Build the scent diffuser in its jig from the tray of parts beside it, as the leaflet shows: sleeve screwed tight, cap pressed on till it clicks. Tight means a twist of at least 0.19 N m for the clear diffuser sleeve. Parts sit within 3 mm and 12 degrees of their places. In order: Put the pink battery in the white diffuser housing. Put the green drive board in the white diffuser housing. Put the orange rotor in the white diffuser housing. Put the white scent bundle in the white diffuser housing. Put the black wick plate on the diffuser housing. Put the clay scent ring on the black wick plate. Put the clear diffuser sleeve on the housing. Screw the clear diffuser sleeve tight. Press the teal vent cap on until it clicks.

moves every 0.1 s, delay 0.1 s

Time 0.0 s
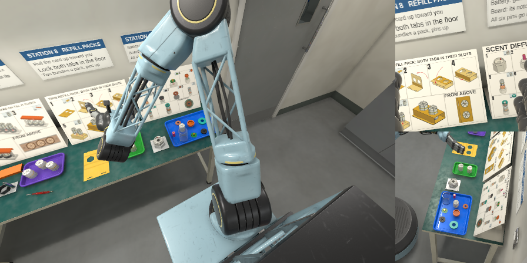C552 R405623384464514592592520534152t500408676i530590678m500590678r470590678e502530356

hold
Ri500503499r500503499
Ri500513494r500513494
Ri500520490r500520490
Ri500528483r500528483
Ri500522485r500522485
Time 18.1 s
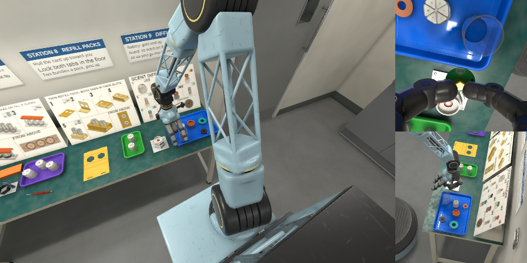C552 R460683397500600498551498414005t500483658i530614666m500512661r470606671e508522347

R484504495500539500500
R485505495500539499500
R485505494500539499500
R484505494500539500500
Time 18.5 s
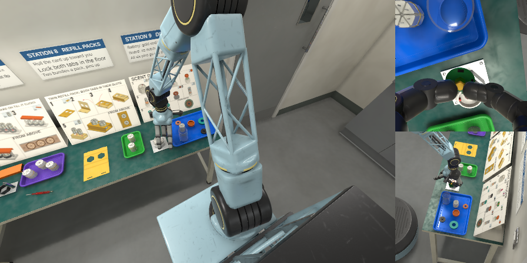C552 R454685395500600499497499400005t500483658i530614666m500512661r470606671e503523347

R484506494500539500500
R485506495500538500500
R484506494500538500500
R485506495500537500500e493505505
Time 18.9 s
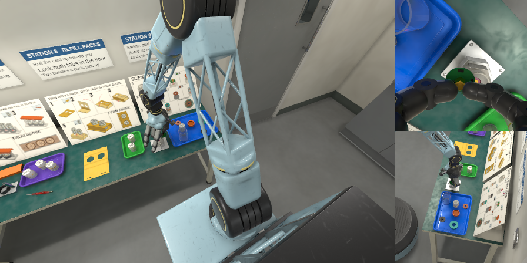C552 R447687392500600499445499416005t500483658i530614666m500512661r470606671e498524347

R487507495500534500500e497506508
R489507496500528500500e500507510
R492507497500519500500e502506510
R496506499500511500500e502505508
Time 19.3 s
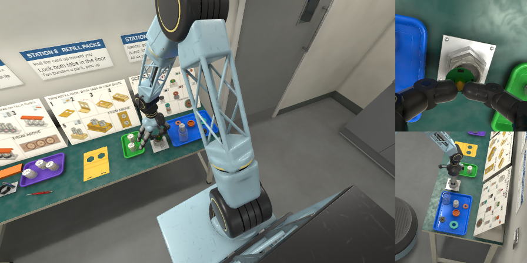C552 R442690390499600499412499452005t500483658i530614666m500512661r470606671e496527350

R499504500e502503505
R500501500500501501500
R500499499
hold
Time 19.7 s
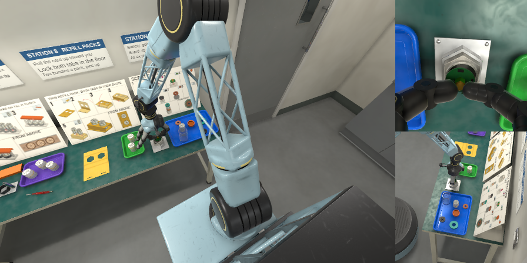C552 R440691390499600500408499461005t500483658i530614666m500512661r470606671e497528352

R499501499
R498503499500501499500e497502502
R498504498e498503504
R499504499e501503505
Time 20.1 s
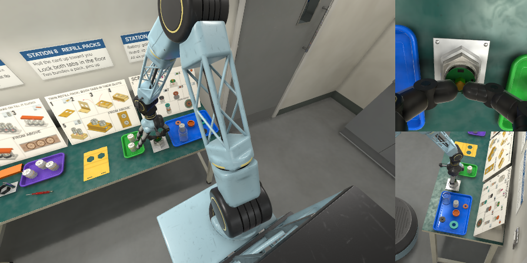C552 R440692390499600500408499461005t500483658i530614666m500512661r470606671e496529353

R501503500501500500500e503503505
R500503500e504503506
R500503499e504503505
hold
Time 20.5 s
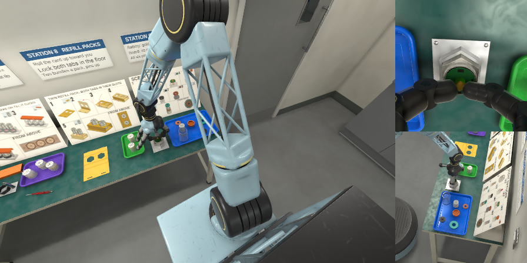C552 R440694389500600500408500461005t500483659i530614666m500512661r470606671e497530355

hold
hold
hold
R500500500
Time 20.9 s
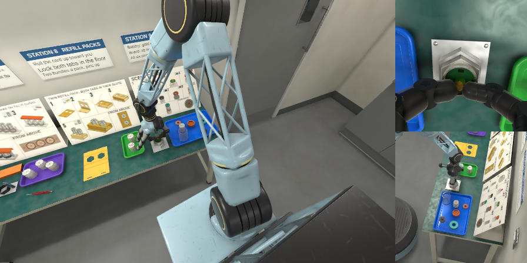C552 R440694389500600500408500461005t500483659i530614666m500512660r470606671e498530355

R500500501e505502505
Re508503508
R501500502
R500500501e506503506
R500501500e506503506
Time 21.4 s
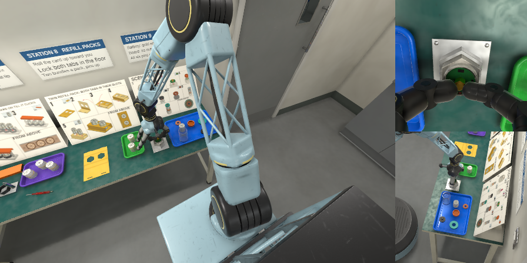C552 R440694390500600500408500461005t500483659i530614666m500512661r470606671e500531358

Re506504506
R500501499
hold
hold
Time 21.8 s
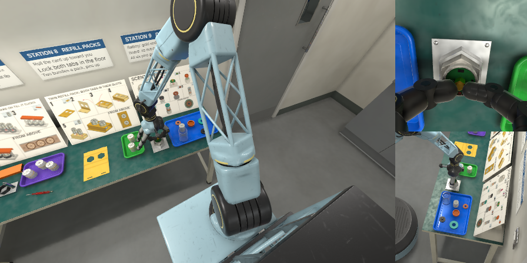C552 R440694390500600500408500461005t500483659i530614666m500512661r470606671e502532359

hold
R500500500500501499500
R500499500501501498500
R499500499
R500501499501500499500
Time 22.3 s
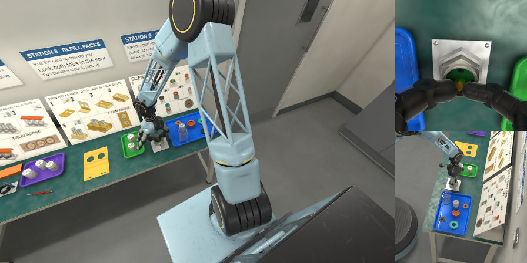C552 R440694390501600501407502462005t500483659i530614666m500512661r470606671e500532358

R501503500
Rt500503499m500496498
R500502500t500501499m500498499
Rt500499500m500501500
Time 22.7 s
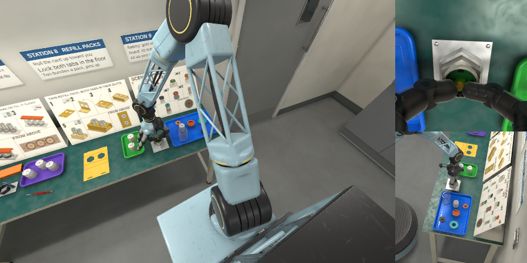C552 R440695390502600502407502462005t500483659i530614666m500512661r470606671e500532358

R500501500
Rt500498500m500502500
Rt500497500i500502498m500504500r500504497
Rt500495500i500506495m500507500r500511492
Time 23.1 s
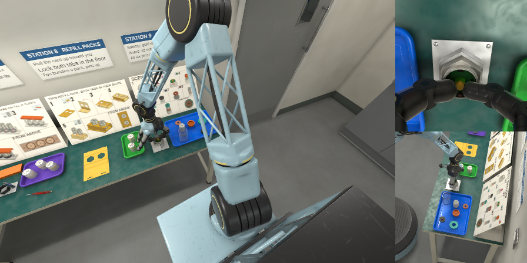C552 R440695390502600502407502462008t500482659i530614666m500513661r470606671e499532359

Rt500496499i500508493r500514490
Rt500498499i500508494r500511492
Ri500505495r500508494
R500499500i500503497r500506496
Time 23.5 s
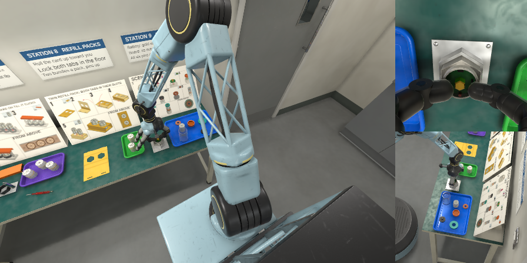C552 R440695390502600502407502462018t500478658i530621660m500519661r470618662e499532359

R500491500i500502498
R500482500r500502498
R500475500r500501499
R500475500
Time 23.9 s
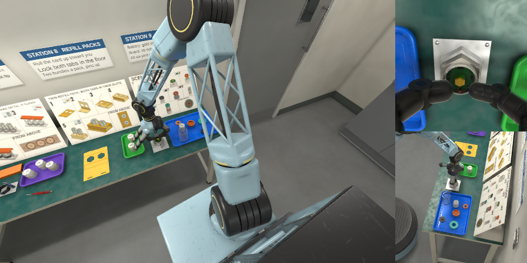C552 R440692390502600502407502462018t500478658i530624657m500520661r470624658e501531357

R500484500
hold
R500501500
hold
